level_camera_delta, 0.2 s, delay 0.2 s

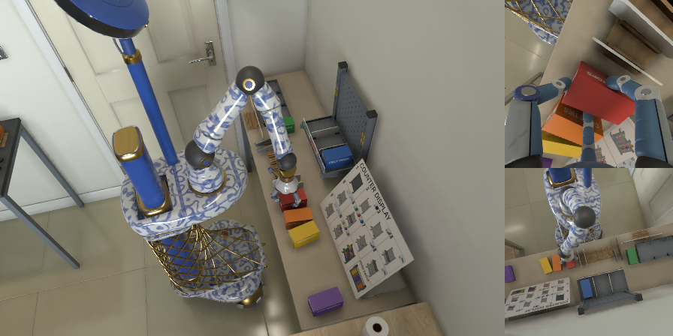R 40 1360 889, 0 100 0, 97 0 24, 59, tips 0 -37 146, 33 18 146, -34 18 146. Base. Camera 2217, -6 79 61, 100 8 0

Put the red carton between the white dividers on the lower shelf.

R500478500500500500485t500509498i486493496m514494496 B500500500
